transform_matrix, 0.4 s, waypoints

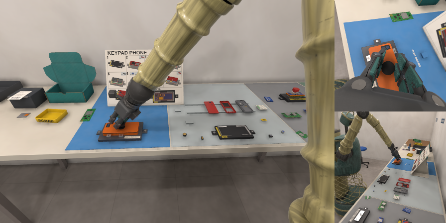R 712 14 63, 45 42 -79, 68 -74 0, 32. Base. Camera 135 -26 470, 79 -24 -56, -29 -96 0
matrix: 0.580 0.677 0.453 0.712 0.530 -0.736 0.420 0.014 0.618 -0.004 -0.786 0.063; gripper: 0.032
base: 0.000 0.000 0.000

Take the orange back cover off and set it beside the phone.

matrix: 0.581 0.676 0.454 0.730 0.530 -0.737 0.419 0.009 0.618 -0.002 -0.786 0.093; gripper: 0.026
